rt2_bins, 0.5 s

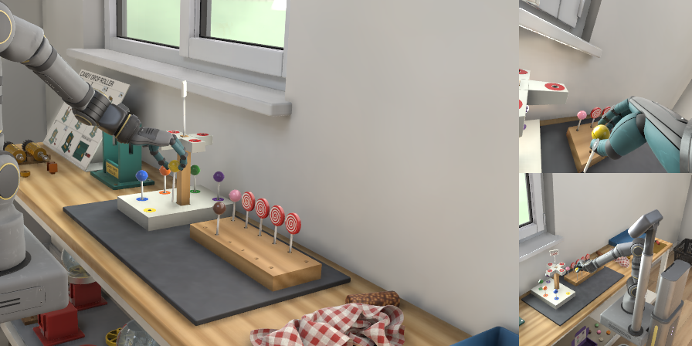R 471 62 183, 51 8 -85, 57 -78 26, 21, tips 12 21 104, 18 55 105, 3 56 105. Base. Camera -175 -1154 546, 56 78 -26, 82 -57 5

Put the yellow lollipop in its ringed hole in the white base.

0 122 186 104 129 126 152 234 128 128 128 128 128 128 128 128 128 128 128 128
